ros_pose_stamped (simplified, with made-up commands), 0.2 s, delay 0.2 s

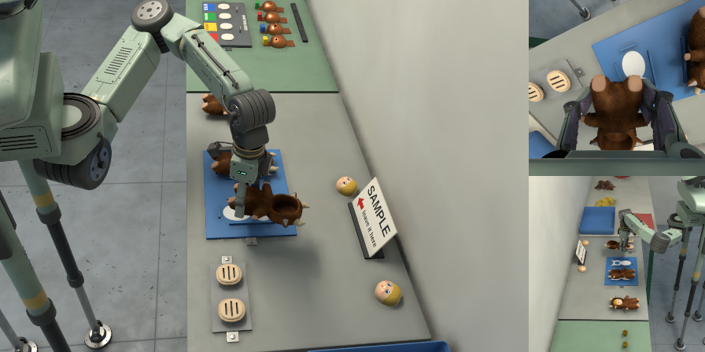R 563 -55 110, 0 -1 -100, 48 88 -1, 70. Base. Camera 368 -728 899, 23 66 -71, 97 -24 8
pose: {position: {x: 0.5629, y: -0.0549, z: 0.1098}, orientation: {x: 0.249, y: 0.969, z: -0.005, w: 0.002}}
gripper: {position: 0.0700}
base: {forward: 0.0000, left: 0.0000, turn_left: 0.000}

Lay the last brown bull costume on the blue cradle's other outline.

pose: {position: {x: 0.5359, y: -0.0069, z: 0.0962}, orientation: {x: 0.070, y: 0.998, z: -0.005, w: -0.003}}
gripper: {position: 0.0613}
base: {forward: -0.0002, left: -0.0001, turn_left: 0.000}
